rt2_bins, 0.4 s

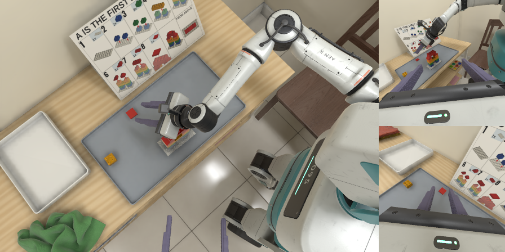R 613 22 127, 74 15 -65, 21 -98 1, 44. L 303 221 243, 41 -82 -41, -89 -46 2, 128. Camera 357 168 1029, 11 -20 -97, -86 -50 0

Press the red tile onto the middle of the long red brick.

0 154 128 117 126 130 184 167 128 128 128 128 128 128 0
